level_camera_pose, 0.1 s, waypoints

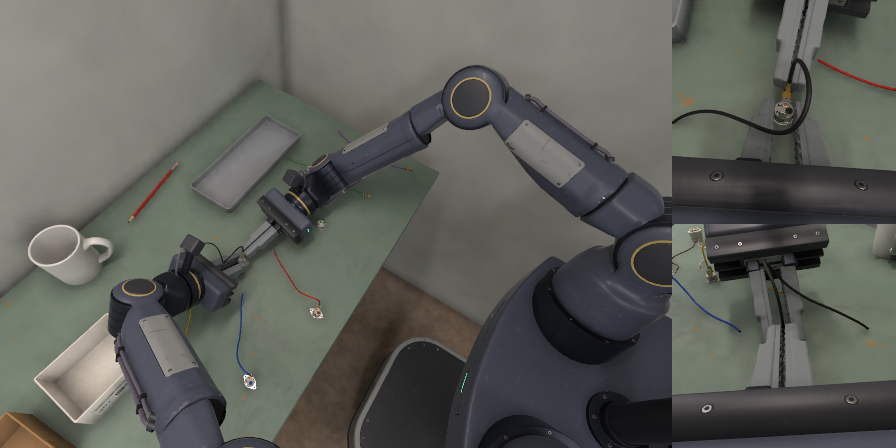R -114 663 323, -69 21 -69, -71 0 71, 2. L -134 680 300, 47 63 62, 80 0 -60, 15. Camera 1548, 7 86 50, 100 -8 0
R472666331431521431429500571002 L466670325547563562580500440015

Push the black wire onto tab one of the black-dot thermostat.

R472666331431522431429500571013 L466670325546563562580500440000
